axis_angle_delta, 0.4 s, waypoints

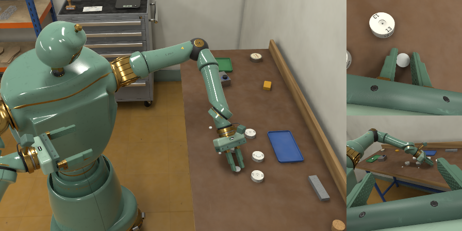R 405 -58 315, 2 100 -7, 100 -2 1, 110. L 575 437 25, 69 -13 -71, -19 -98 0, 24. Camera 1102 -224 980, -62 44 -65, 58 81 -1

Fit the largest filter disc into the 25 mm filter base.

right position: 0.0 0.0 0.0
left position: -4.0 1.9 4.5; rotation: -0.01 0.57 0.82 4.4; gripper: 2.0
